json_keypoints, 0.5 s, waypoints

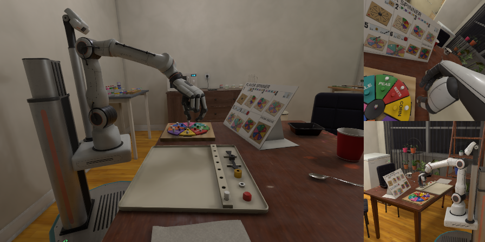R 508 -256 124, 0 2 -100, 70 -71 -2, 28, tips 21 42 176, 33 91 178, 9 91 178, -14 57 94, -30 56 84. Base. Camera 214 -1046 336, 27 93 -26, 96 -29 -4
{"arm": {"points": [508.4, -258.4, 244.3, 491.3, -238.8, 124.7, 525.3, -273.1, 123.9], "thumb": [21.3, 41.8, 176.5], "index": [33.5, 91.4, 178.3], "middle": [9.1, 91.4, 177.9], "ring": [-13.8, 57.3, 93.9], "little": [-30.0, 55.8, 84.4]}, "base": [0.0, 0.0, 0.000]}

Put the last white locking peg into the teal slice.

{"arm": {"points": [467.2, -450.9, 234.3, 456.1, -429.5, 114.3, 478.0, -472.4, 114.3], "thumb": [21.3, 41.4, 176.4], "index": [33.5, 91.7, 177.4], "middle": [9.1, 92.0, 177.8], "ring": [-13.8, 57.3, 94.1], "little": [-29.6, 55.9, 84.4]}}
